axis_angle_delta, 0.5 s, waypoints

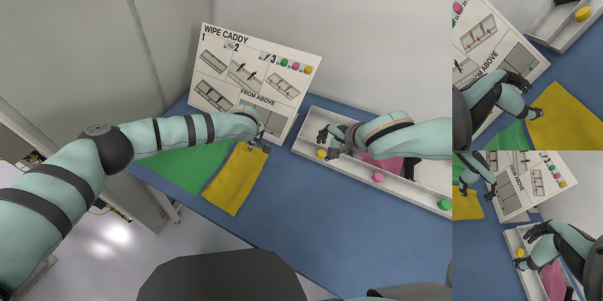R 399 -319 133, 0 0 -100, 99 -10 0, 45, tips 13 11 104, 20 68 106, 5 68 105. L 502 -151 48, 0 0 -100, -81 59 0, 44, tips 13 -10 105, 20 -67 105, 5 -67 105. Base. Camera 114 -10 577, 57 -7 -82, -11 -99 1

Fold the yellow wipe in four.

right position: 0.0 0.0 0.0; gripper: 4.4; thumb: 0.0 0.0 0.0; index: 0.0 0.0 -0.1; middle: 0.0 0.1 0.0
left position: 0.1 0.1 -3.6; rotation: -0.47 -0.88 0.04 0.2; thumb: 0.0 0.0 0.0; index: 0.0 0.0 0.0
